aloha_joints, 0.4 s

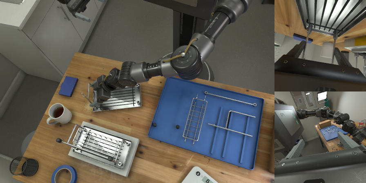R joints 2 56 29 127 -65 52 -111, 343 -292 307, 4 100 -7, 100 -4 -3, 110. L joints 81 -5 -105 64 -24 -11 97, 650 -186 76, 42 -64 -65, 83 55 0, 95. Torso joints 809. Camera 844 344 1028, -29 -32 -90, -50 86 -15
[1.419, -0.080, -1.838, 1.123, -0.416, -0.198, 1.698, 0.86, 0.034, 0.976, 0.512, 2.218, -1.134, 0.909, -1.939, 1.00, 0.809]

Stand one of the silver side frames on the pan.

[1.402, -0.088, -1.841, 1.100, -0.411, -0.190, 1.688, 0.77, 0.034, 0.976, 0.512, 2.218, -1.134, 0.909, -1.940, 1.00, 0.809]
